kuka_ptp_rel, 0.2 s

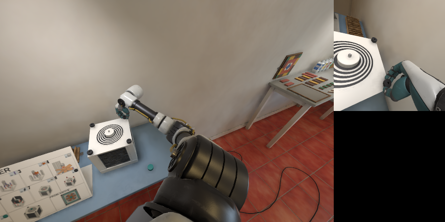R joints 20 42 86 44 -70 -5, 522 -480 225, 0 0 -100, 100 4 0, 19, tips 15 28 124, 24 63 126, 6 61 126, -10 40 66, -22 39 60. Torso joints 446. Base. Head -64 42. Camera 29 -81 795, 33 -66 -67, -90 -44 0

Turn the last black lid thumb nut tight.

PTP_REL {A1 -0.19, A2 0.05, A3 0.31, A4 -0.25, A5 0.06, A6 0.69}
GRIP(2.2)
SET_thumb({thumb_x 2.0, thumb_y 11.4, thumb_z -3.5})
SET_index({index_x -0.9, index_y -5.1, index_z -2.2})
SET_middle({middle_x 0.0, middle_y -5.6, middle_z -2.9})
SET_ring({ring_x 0.0, ring_y 0.1, ring_z -2.9})
SET_little({little_x 1.0, little_y 0.0, little_z -2.0})
